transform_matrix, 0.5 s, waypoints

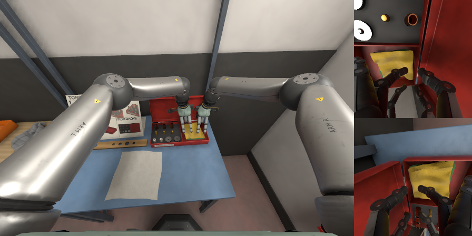R 698 -142 93, 19 18 -96, -97 -8 -21, 20, tips 0 -20 145, 23 102 129, 0 18 147, -23 102 130. L 691 -59 107, 22 -15 -96, 97 8 21, 20, tips 0 20 145, 23 -100 132, 0 -18 147, -23 -102 129. Base. Head 0 45. Camera 139 -1 669, 70 0 -71, 0 -100 0
right matrix: 0.119 -0.974 0.191 0.698 -0.980 -0.084 0.181 -0.142 -0.160 -0.208 -0.965 0.093; gripper: 0.020; thumb: 0.000 -0.020 0.145; index: 0.023 0.102 0.129; middle: 0.000 0.018 0.147; ring: -0.023 0.102 0.130
left matrix: -0.045 0.974 0.222 0.691 0.985 0.080 -0.150 -0.059 -0.163 0.212 -0.964 0.107; gripper: 0.020; thumb: 0.000 0.020 0.145; index: 0.023 -0.100 0.132; middle: 0.000 -0.018 0.147; ring: -0.023 -0.102 0.129
base: 0.000 0.000 0.000
head: 0.000 0.785

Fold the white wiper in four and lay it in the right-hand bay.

right matrix: 0.119 -0.975 0.186 0.697 -0.980 -0.084 0.181 -0.143 -0.161 -0.204 -0.966 0.094; thumb: 0.000 -0.021 0.145; index: 0.023 0.103 0.129; middle: 0.000 0.019 0.147; ring: -0.023 0.103 0.129
left matrix: -0.046 0.975 0.217 0.690 0.986 0.079 -0.149 -0.059 -0.163 0.207 -0.965 0.108; gripper: 0.021; thumb: 0.000 0.021 0.145; index: 0.023 -0.104 0.128; middle: 0.000 -0.019 0.146
